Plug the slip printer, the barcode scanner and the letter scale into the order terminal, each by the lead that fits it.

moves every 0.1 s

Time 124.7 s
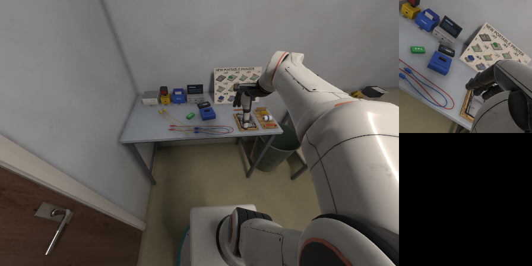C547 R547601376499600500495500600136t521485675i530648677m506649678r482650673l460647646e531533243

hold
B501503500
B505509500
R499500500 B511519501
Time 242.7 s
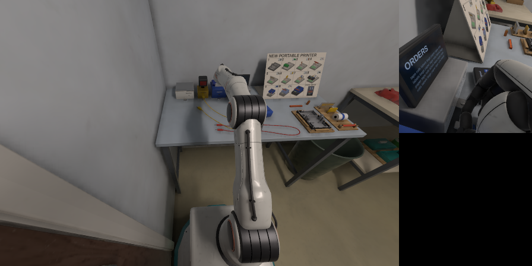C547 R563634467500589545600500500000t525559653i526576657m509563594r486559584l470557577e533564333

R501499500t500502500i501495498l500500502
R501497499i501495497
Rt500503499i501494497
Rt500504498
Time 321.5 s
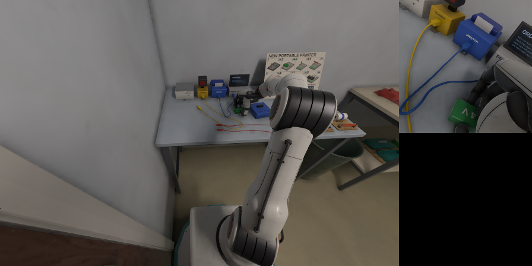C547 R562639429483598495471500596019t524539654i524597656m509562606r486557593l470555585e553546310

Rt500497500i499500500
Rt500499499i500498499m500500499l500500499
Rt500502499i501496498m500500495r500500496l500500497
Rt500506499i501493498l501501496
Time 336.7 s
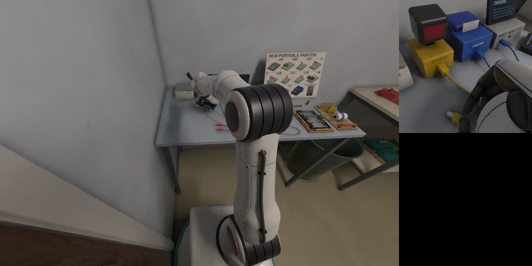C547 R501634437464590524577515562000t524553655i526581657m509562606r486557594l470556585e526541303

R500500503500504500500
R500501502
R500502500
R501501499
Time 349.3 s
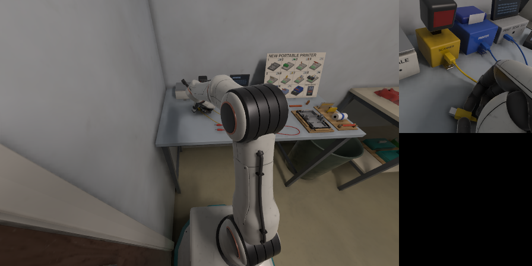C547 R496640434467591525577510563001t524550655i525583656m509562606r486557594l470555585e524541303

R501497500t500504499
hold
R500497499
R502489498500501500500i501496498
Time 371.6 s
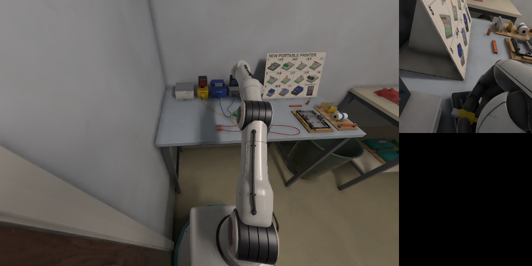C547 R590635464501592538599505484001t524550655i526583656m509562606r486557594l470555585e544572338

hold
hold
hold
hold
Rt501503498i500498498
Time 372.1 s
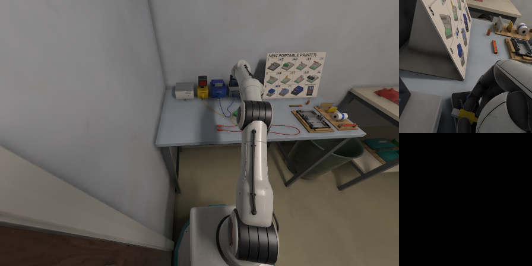C547 R590634464501593538599505484001t524550655i526583656m509562606r486557594l470555585e544572338

hold
Rt501502498i500498498
Ri500498499
Rt501501499i500499499
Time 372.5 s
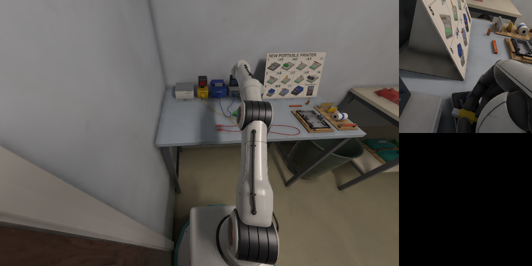C547 R590635464501593538599505484002t525550654i526583655m509562606r486557594l470555585e544572338

R500498498t500501500
R500498496i500499500
R500498495i499500500
R500499495t499501500
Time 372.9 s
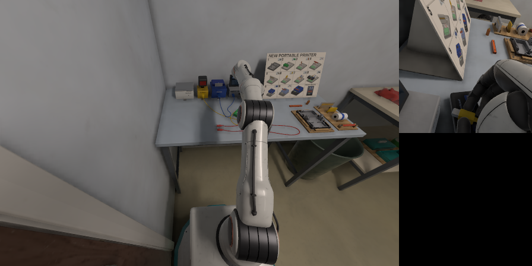C547 R590634463501593538599505484002t525549654i525584656m509562606r486557594l470555585e544571337

Ri499500500
Rt499500500
Rt500499500
Ri499500500
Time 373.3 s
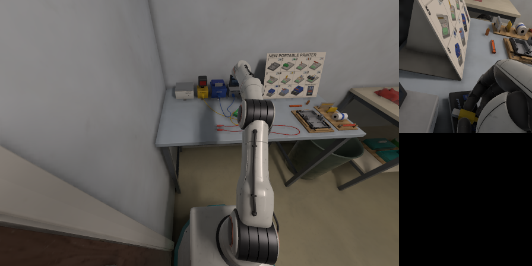C547 R590634463501593538599505484003t524549654i525585656m509562606r486557594l470555585e544570336

hold
hold
R500499502i499500501
R500499505
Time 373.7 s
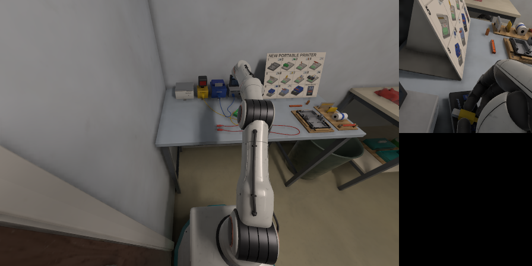C547 R590634463501593538599505484004t524549654i525585657m509562606r486557594l470555585e544570337

R500499504
Ri500500499
hold
hold
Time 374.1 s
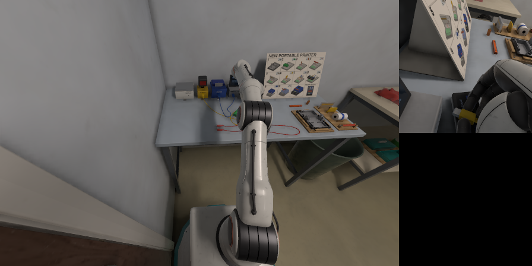C547 R590634464501593538599505484004t524548654i525585656m509562606r486557594l470555585e544572338

Rt500499500i500501500
Rt500498500i500502500
hold
hold
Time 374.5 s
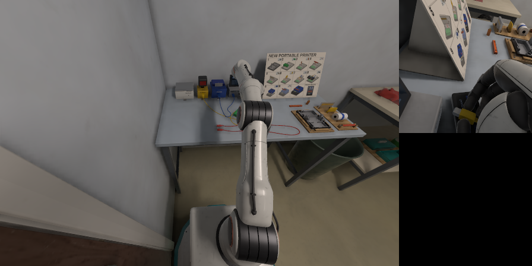C547 R590634464501593538599505484006t524547654i525586656m509562606r486557594l470555585e544572338

hold
hold
hold
R500499497
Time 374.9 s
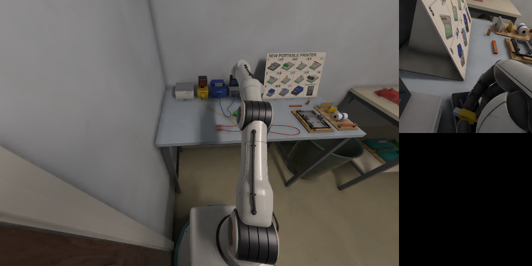C547 R590634464501593538599505484007t524547654i525587656m509562606r486557594l470555585e544572338

R499499494
R499498494
hold
hold
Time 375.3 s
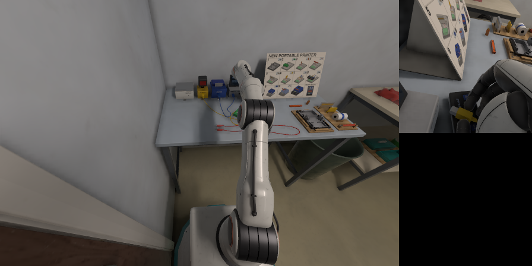C547 R590634463501592538599505484007t524547654i525587656m509562606r486557594l470555585e544570336

R500500499
hold
hold
hold
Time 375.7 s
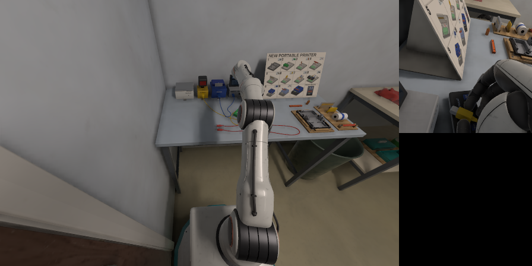C547 R590634463501593538599505484007t524547654i525587656m509562606r486557594l470555585e544570336

hold
hold
hold
hold
Rt500505500i500497500
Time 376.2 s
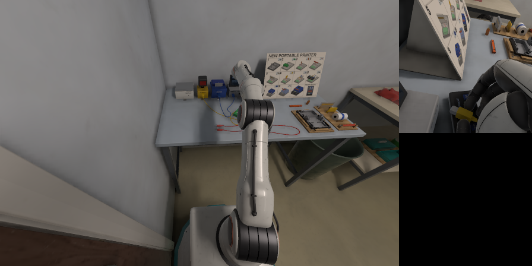C547 R590634463501593538599505484007t524547654i525587656m509562606r486557594l470555585e544570336

R501500499t500506500i500495500
hold
Rt501502499i501497499r500500499
Rt502510495i502490494m500500496r500500496l500501497
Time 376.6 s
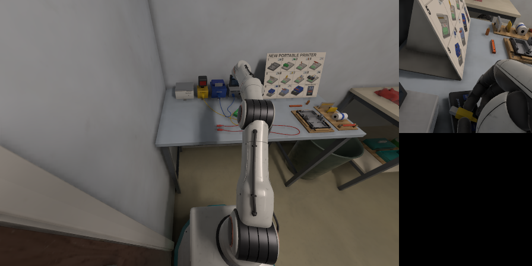C547 R590635463501593538599505484002t524550655i525584657m509562606r486557594l470555585e544570336

R500499499t503518491i504483490m500499495l501500496
Rt503520489i504481489m500500495r500500496l501501496
Rt503520489i503481490m500500495r500500496l501501496
Rt503520490m500500496r500500496
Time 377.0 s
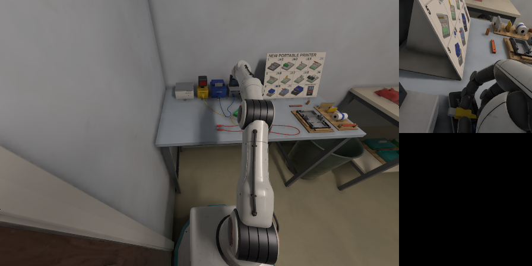C547 R590635463501593538599505484000t524552654i535581655m509562598r486557588l470557579e544570336

Rm500500496r500501496l500501497
Rt504521489m500500496r499501496l500501497
Rm500500496r499501496l500501497
Rt505521488m500500496r500501496l500501497
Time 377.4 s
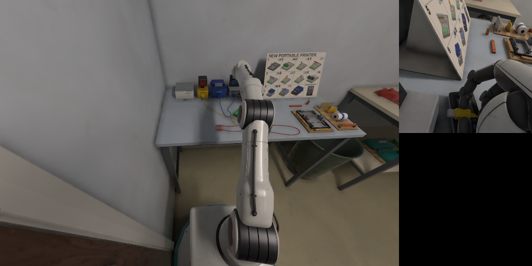C547 R590635463501593538599505484000t524552654i536581655m509562593r486558583l469558575e544570336

hold
Ri494482489m500501497r500502498l500501498
R499496499
R497492498500499501500
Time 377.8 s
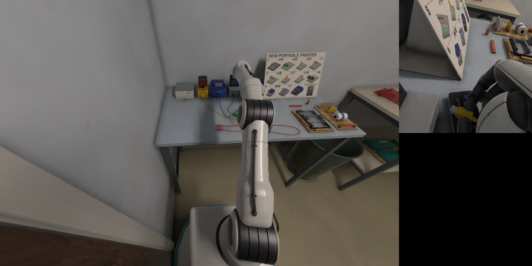C547 R590634463501593538599505484000t525551654i525582656m509563589r486559580l469559573e544570336

R489491497499498501500t506521489i504482491m500501499r499502499
R481495495499496502500
R475499494498495502500
R477498493498495502500
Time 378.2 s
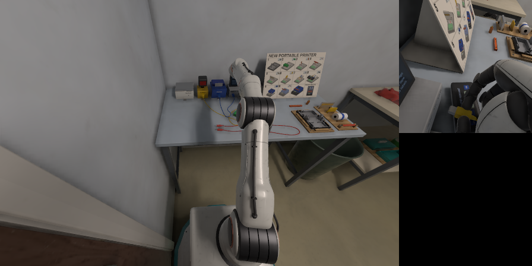C547 R581632461496593536599508490000t526552654i530582656m509564589r486561580l469559573e542566334

R476498493498495503500i500481490
R476498494498495503500
R484499496
R494499497
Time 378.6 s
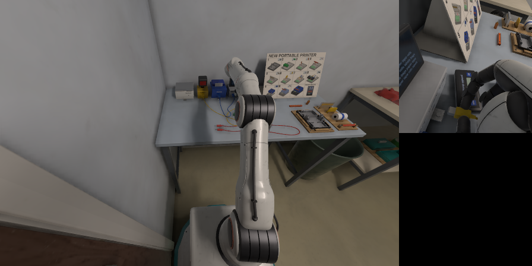C547 R573632459492594534599510495000t526552654i532582656m509564589r486561580l469559572e540562331

hold
hold
hold
R501499498 B501500500
R501499495t505521488i497481489 B504500500
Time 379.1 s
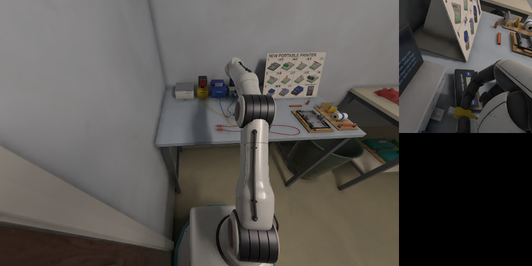C547 R573632459492594533599511495000t526552654i532582656m509564589r486561580l469559572e539562331

R501499491 B508500500
R500499489 B511500500
R501499487 B513500500
R501499487 B513500500
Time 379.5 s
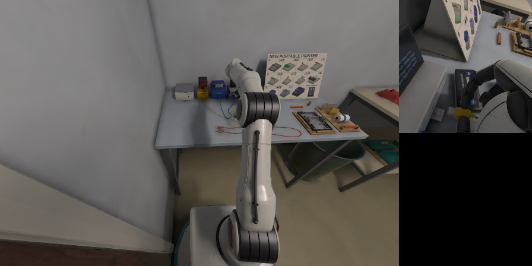C547 R573632454492594534599510495000t526552654i534582656m509564589r486561580l469559572e539558327

R501499486t506522488i496480488 B513501500
R501498488 B512501500
R500498490i498481489 B510500500
R501499493i503483492 B507500500
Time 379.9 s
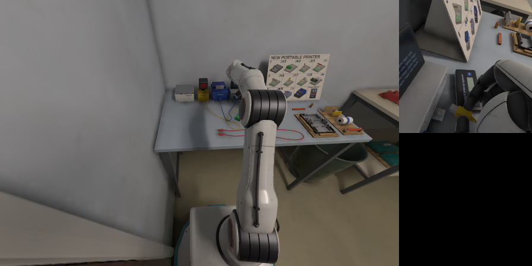C547 R573632450492594534599510495000t528551654i531582656m509564589r486561580l469559572e539554323

R501499495t504522488i499481489
Ri495480487
Ri502482490
R500499500
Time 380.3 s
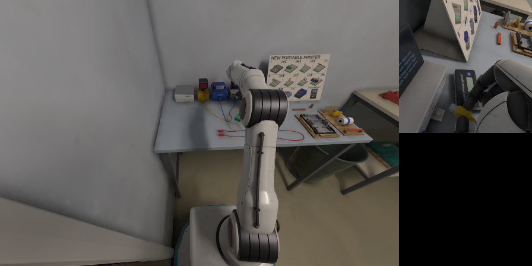C547 R573632449492594534599510495000t528551655i527582656m509564589r486561580l469559572e539553322

hold
hold
R500499499
hold
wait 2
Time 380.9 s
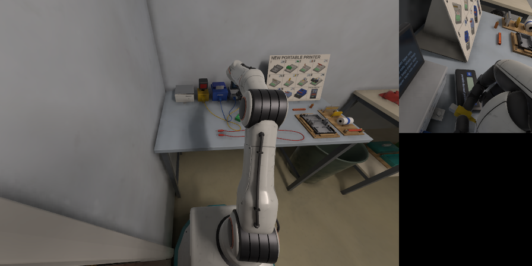C547 R573632449492594533599510495000t529552654i527583656m509564589r486561580l469559572e539553322

R500500502499494496500
R501501504499488493500
R500501505499486491500
R500501504499487491500
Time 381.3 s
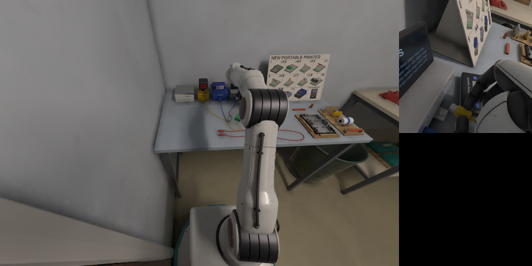C547 R574633450496595531600502509000t529552654i527583656m509564589r486561580l469559572e539553322

R500502505499489493500
R500502506500492495500t502521488
R500501507
R499502506
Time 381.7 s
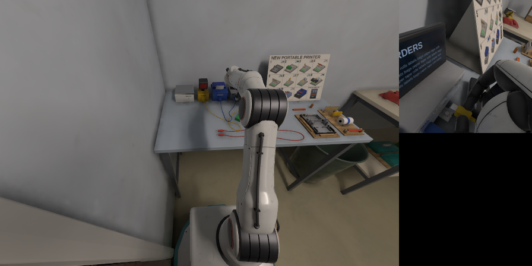C547 R574634453499596530598494521000t529552654i527583656m509564589r486561580l469559572e539553322

R500501504
hold
hold
R500499499500499500500
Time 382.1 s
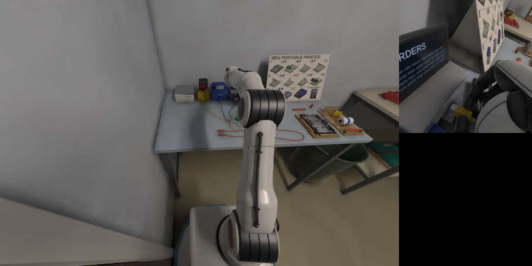C547 R574634454499595530598494520000t529552654i527583656m509564589r486561580l469559572e539554323

R500499499
hold
hold
R500499500501500499500
R499499502501500498500
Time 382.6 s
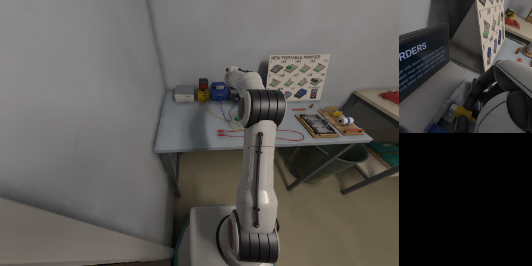C547 R574634455500595530598494521000t529552654i527583656m509564589r486561580l469559572e539554323

R499499504501500498500t501521489
R500499505
R500499504
R500499504
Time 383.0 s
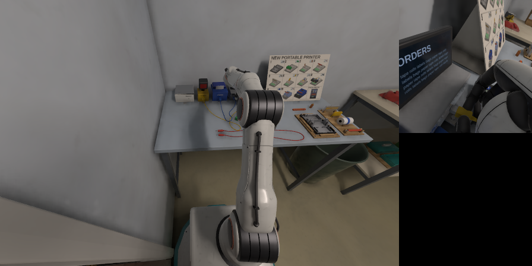C547 R574634457501595531597492521000t526552654i527583656m509564589r486561580l469559572e538555324

R499500504
R500499499
R499499498
hold
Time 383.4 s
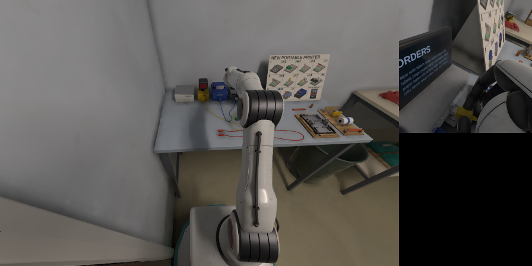C547 R574634457501595531597492521000t526552654i527583656m509564589r486561580l469559572e538555324

hold
hold
hold
R499499499500501500500
R500499498500502500500
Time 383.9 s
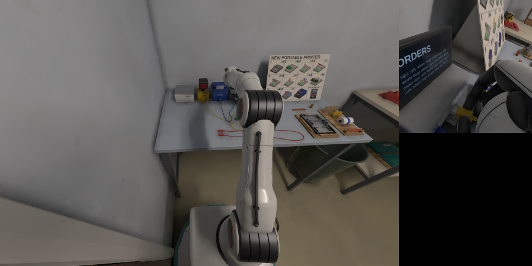C547 R574634457501595531598492520000t526552654i527583656m509564589r486561580l469559572e538555324

R501499499500503500500
R502500499500504500500
R501500501500503500500
R500499502
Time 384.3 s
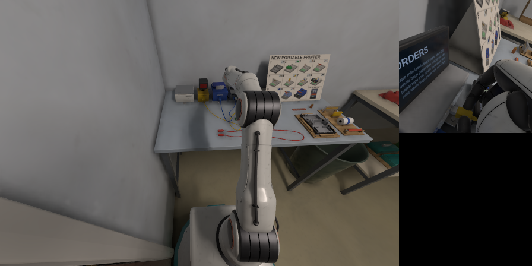C547 R574634457502595531598492516000t525552654i527583656m509564589r486561580l469559572e538556326

R500499503
R499499504
hold
hold
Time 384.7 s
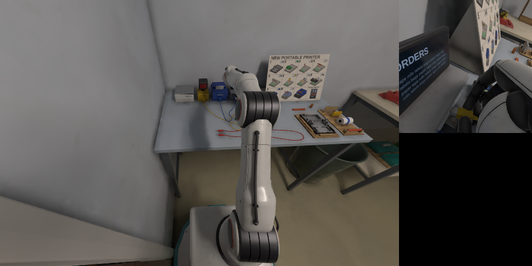C547 R575634457502595531598492516000t524552654i527583656m509564589r486561580l469559572e538557327

hold
R499499498
R499499495
R500499495
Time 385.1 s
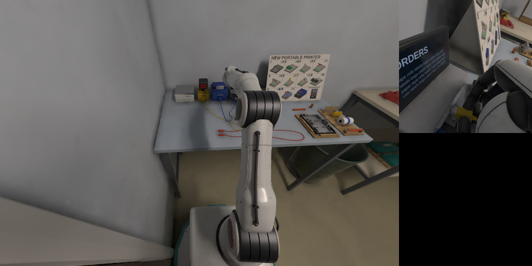C547 R574634457502595531598492516000t525552654i527583656m509564589r486561580l469559572e538556325

hold
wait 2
R500499499
hold
R501499499
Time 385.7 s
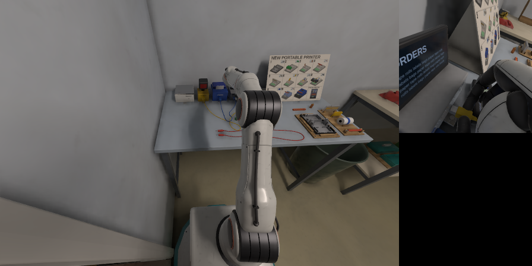C547 R575634456503595531598492516000t526552654i527583656m509564589r486561580l469559572e538556325

hold
hold
hold
R500499499501504502500
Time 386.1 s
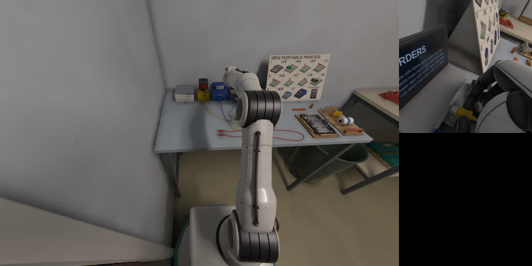C547 R575634456502595531599493515000t526552654i527583656m509564589r486561580l469559572e538556325

R499500498502507504500
R499500500501505503500
R500500501
R500499503
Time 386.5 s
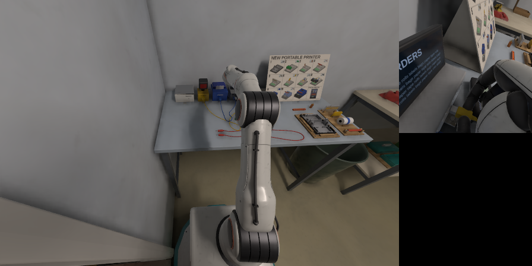C547 R574635456501595532599496509000t526552654i527583656m509564589r486561580l469559572e538557326

R500499503
R499499503
R499499503
hold
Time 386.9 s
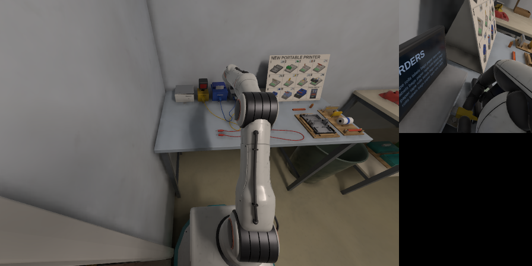C547 R574634458501595532599496509000t525552654i527583656m509564589r486561580l469559572e538558328

hold
hold
R499499500500499504500
R499499500500497508500
R499499501500497506500
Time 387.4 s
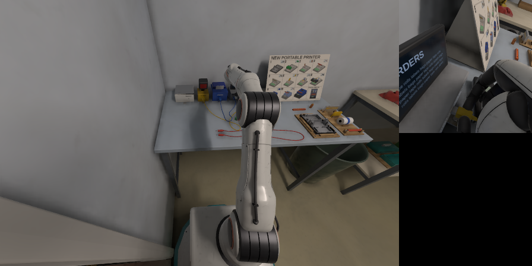C547 R574635457495595532599502511000t525552654i527583656m509564589r486561580l469559572e539558327

R498498502
R497498504
R497498505
hold
